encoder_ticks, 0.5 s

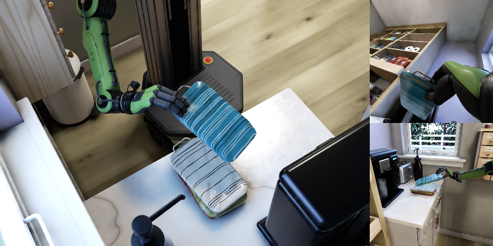R joints 0 46 54 71 52, 494 -446 1102, 87 43 -24, 22 11 97, 12, tips 16 31 124, 21 59 126, 4 58 125, -13 56 122. Torso joints 872. Camera 1041 -864 2149, -41 32 -85, 67 74 -5
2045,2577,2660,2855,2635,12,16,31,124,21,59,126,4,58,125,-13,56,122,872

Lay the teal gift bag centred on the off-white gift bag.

2066,2630,2566,2877,2672,0,16,51,118,20,47,121,4,53,122,-12,54,121,872
